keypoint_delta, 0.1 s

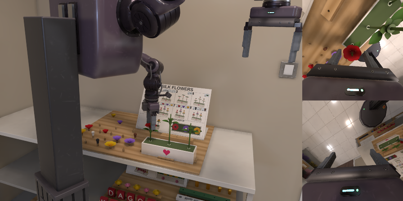R 313 64 660, 0 100 0, -70 0 71, 110. L 13 461 1114, 0 100 0, 27 0 -96, 70. Base. Camera 622, 1 29 96, 100 -3 0

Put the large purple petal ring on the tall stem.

R500500500500500500500500500 L499498501501499499501499499 B500500500
